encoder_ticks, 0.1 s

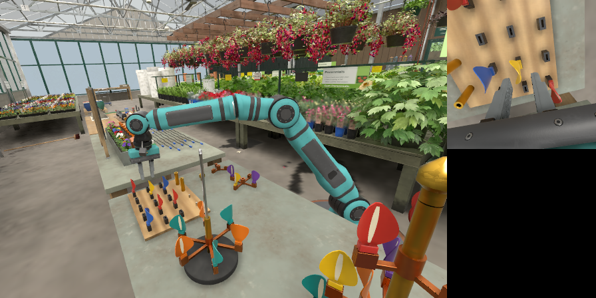R joints 50 32 63 2 81 61, 655 -704 124, 5 -2 -100, 93 -36 6, 29. Base. Camera 1072 18 509, -75 -56 -35, -58 81 -5
2619,2415,2766,2065,2974,2738,29,0,0,2048

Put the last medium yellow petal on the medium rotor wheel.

2619,2416,2796,2065,2943,2736,29,0,0,2048
